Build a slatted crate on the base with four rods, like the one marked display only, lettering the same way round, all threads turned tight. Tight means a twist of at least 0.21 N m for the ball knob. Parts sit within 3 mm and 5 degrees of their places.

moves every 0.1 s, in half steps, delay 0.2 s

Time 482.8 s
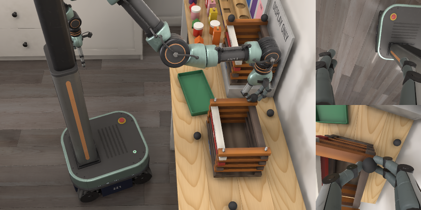C550 R593768483500600500598500521019t500482645i512517646m488519646e514704477 L400844622500600500536500407126t500575645i512426647m488426647e374711607

R500496500500620500500
R500496500500620500500
R500496500500620500500
R500496500500622500500
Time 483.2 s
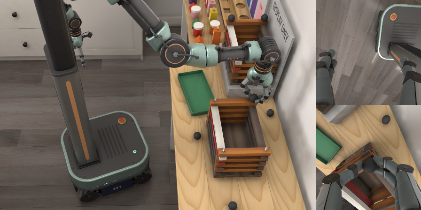C550 R593768483500600500580500441019t500482645i512517646m488519646e514704478 L400844622500600500536500407126t500575645i512426647m488426647e374711607

R500496500500620500500
R498496499500620500500
R498496499500620500500
R498496499500622500500
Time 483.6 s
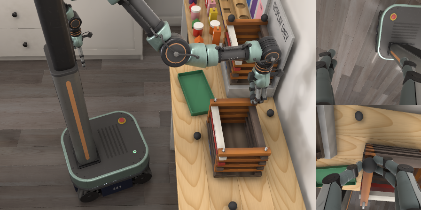C550 R594768483500600500508500400019t500482645i512517646m488519646e514704478 L400844622500600500536500407126t500575645i512426647m488426647e374711607

R496496498500618500500
R496496498500620500500
R496496498500612500500
R496496500500574500500
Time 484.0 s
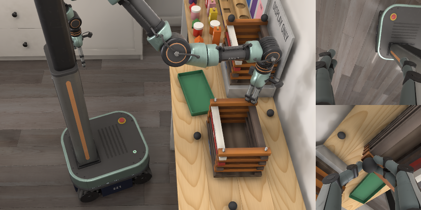C550 R594768483500600500431500427019t500482645i512517646m488519646e515704478 L400844622500600500536500407126t500575645i512426647m488426647e374711607

R496496500
hold
hold
Rt500515494i500489496m500488496
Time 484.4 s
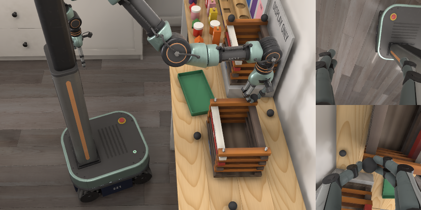C550 R594768483500600500404500473019t500482645i512518646m488519646e515704478 L400844622500600500536500407126t500575645i512426647m488426647e374711607

Rt500501500i500499500m500499500
Rt500499500i500501500m500501500
Rt500498500i500503500m500503500
Rt500498500i500504500m500504500
Rt500498499
hold
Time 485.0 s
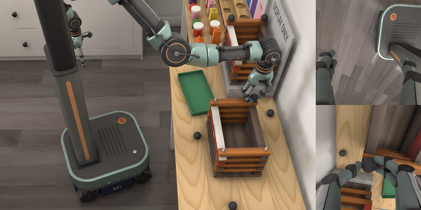C550 R594768483500600500404500473026t500478645i512520646m488522647e515704478 L400844622500600500536500407126t500575645i512426647m488426647e374711607

hold
Rt500499500i500501500
Rt500498501i500502500
R497498501500476500500
R497498501500430500500m500501500
R497498501500396500500t500499500
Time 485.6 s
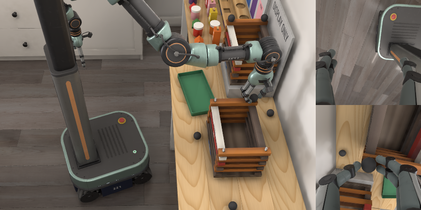C550 R594768483500600500404500472031t500476645i512523646m488524647e515704478 L400844622500600500536500407126t500575645i512426647m488426647e374711607

R496498503500382500500
R496498503501382498500
R497498501501378498500
R496498498500378500500
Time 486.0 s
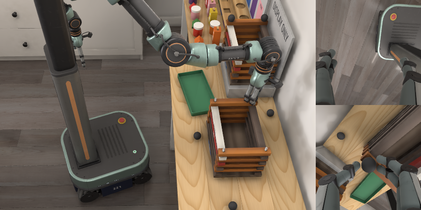C550 R594768483500600500455500411033t500475645i512524646m488525647e514704478 L400844622500600500536500407126t500575645i512426647m488426647e374711607

R496496500500380500500
R497496501500382500500
R497498501500382500500
R496498500500382500500
